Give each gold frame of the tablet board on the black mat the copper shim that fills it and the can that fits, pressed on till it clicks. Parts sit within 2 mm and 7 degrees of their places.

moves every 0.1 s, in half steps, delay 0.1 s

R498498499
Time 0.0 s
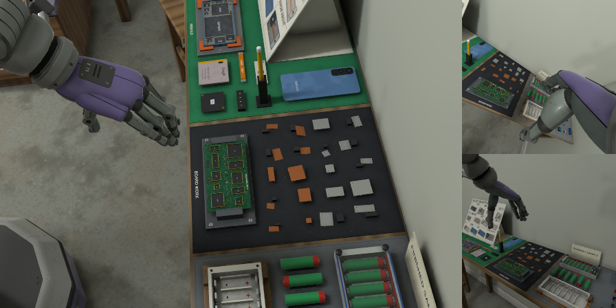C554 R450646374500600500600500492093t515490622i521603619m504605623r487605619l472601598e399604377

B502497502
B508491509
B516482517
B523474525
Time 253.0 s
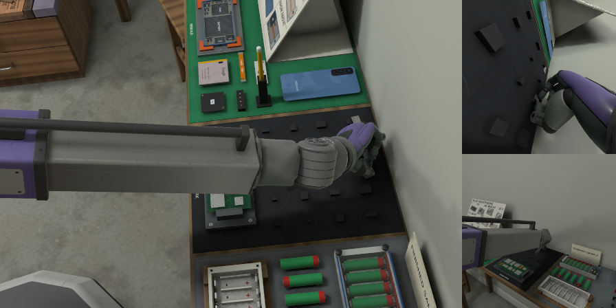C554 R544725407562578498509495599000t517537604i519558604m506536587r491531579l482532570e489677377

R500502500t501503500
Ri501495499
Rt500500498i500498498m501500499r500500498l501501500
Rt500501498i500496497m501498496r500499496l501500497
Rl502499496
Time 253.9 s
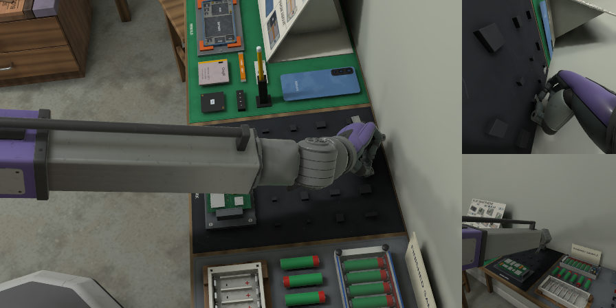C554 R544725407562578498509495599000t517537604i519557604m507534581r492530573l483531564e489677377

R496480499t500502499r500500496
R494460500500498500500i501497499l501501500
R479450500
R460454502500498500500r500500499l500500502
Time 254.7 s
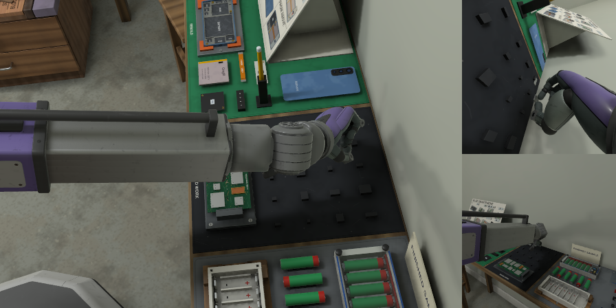C554 R529715409562579500506494600000t518537604i520557604m507533578r492530570l483531563e472667377

R405500510500496500500
R406500512
R406498512
R405498510500496500500t500503498i500497498
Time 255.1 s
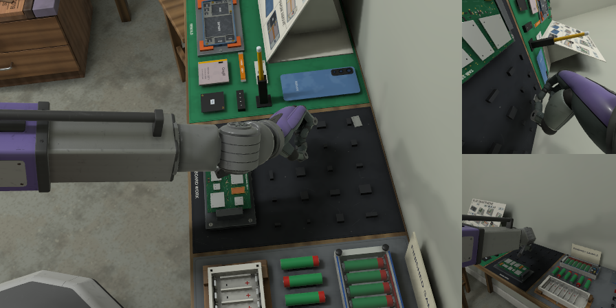C554 R508715412562578501505494600000t518537604i520557604m507533578r492530570l483531563e453667379

R405498510l501500500
R405498510501496503500t500504498i500496498m500500499r500500498
R405500510r500500497l501500499
R405502510m500500498
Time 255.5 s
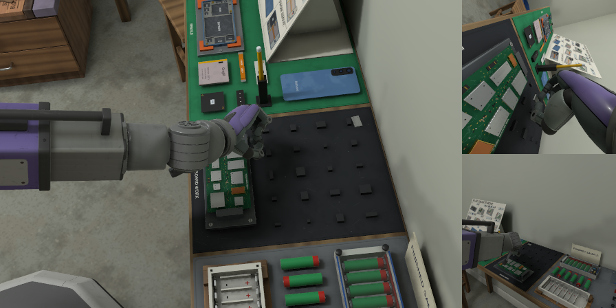C554 R488715414562578503502494600000t517537604i519557604m507533577r492530570l483531562e434666379

R417504512500496500500
R437506507
R463508503
R485512500501498503500t500503498i501497498m500500501
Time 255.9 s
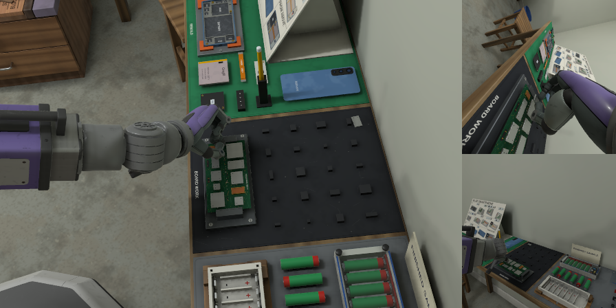C554 R472716416562578504501494600000t517537604i519557604m507533576r492530568l483531561e421666380

R498512499r499500500l501501502
R501508498m500500502
R500504500r500500501
hold
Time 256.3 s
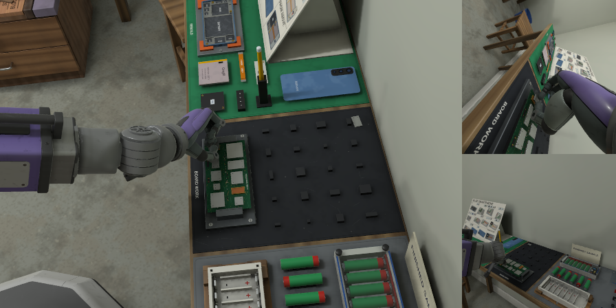C554 R471718416561579505500494600000t517537604i519557604m507533577r492530570l483531562e421668380

hold
R499498497
hold
hold
hold
R501500498
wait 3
R500500500t500501499i500498499l500500501
R500500500498500499500t500499500i500499500l500499500
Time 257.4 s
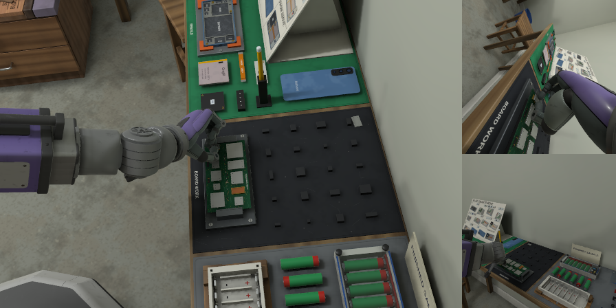C554 R471719416561579505500494600000t517537604i519557604m507533578r492530570l483531562e421668380

R500494500491500508500i500501500l501500500
R500488500482500517500t500499500l501500500
R499490491478500523500t500497500i499504501m500501502r500500502l500501502
R497494482476502524500i499504501m500502506r500501503l499501505
